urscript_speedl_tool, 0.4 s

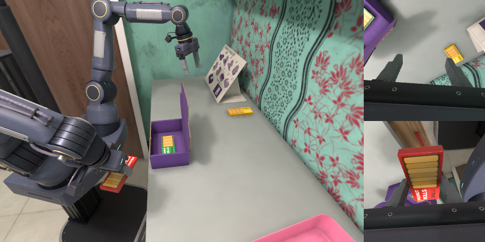R -210 452 387, 10 92 39, -97 0 24, 57. L 34 317 852, 22 97 -6, 60 -8 79, 78. Base. Camera 1402, -3 58 81, 100 4 0

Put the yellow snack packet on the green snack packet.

speedl(in_tool([0.000, 0.000, 0.000, 0.00, 0.00, 0.00]), a=5) # right
rq_move(146) # right
speedl(in_tool([-0.088, 0.162, 0.191, -0.16, -0.16, -0.76]), a=5) # left
rq_move(75) # left
set_base([0.000, 0.000, 0.000])
